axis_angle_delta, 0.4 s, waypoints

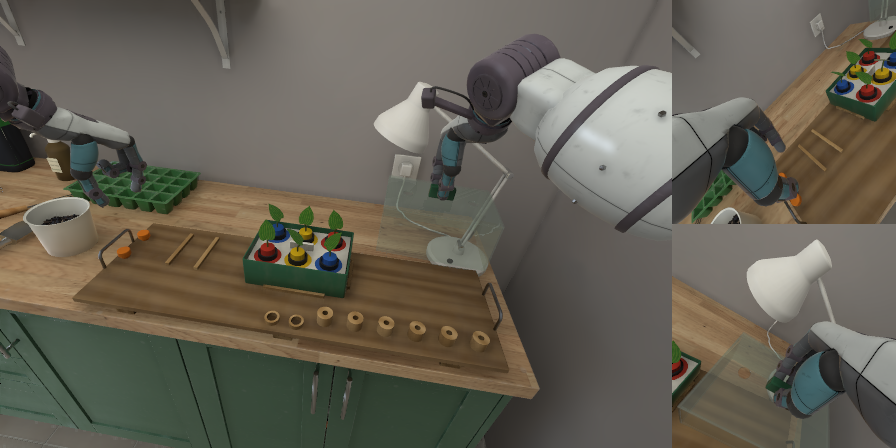R 771 -353 1202, 0 0 -100, 100 -7 0, 8, tips 21 43 153, 34 71 154, 9 71 154. L 675 277 1151, 0 0 -100, -94 35 0, 28, tips 22 -25 153, 22 -91 155, 9 -54 93. Base. Camera 172 -193 1488, 82 6 -56, 13 -99 8

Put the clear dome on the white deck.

right position: -0.7 14.4 3.8; rotation: -0.12 0.07 0.99 2.1; gripper: 0.0; thumb: 0.4 2.7 -1.1; index: -0.3 -1.5 -0.6; middle: -0.1 -1.4 -0.7
left position: 0.0 0.1 0.0; rotation: -0.93 -0.30 -0.19 0.1; gripper: 2.7; thumb: 0.0 0.0 0.0; index: 0.0 0.0 0.0; middle: 0.0 0.0 0.0
base: 0.0 0.0 0.0
